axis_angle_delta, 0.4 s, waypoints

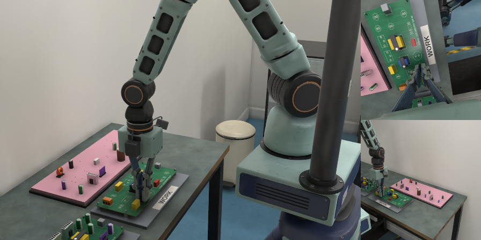R 345 192 31, 0 0 -100, -99 -15 0, 5. Base. Camera -236 931 630, 49 -78 -39, -85 -53 0

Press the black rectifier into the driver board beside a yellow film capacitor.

position: 0.0 0.0 0.0; gripper: 2.0
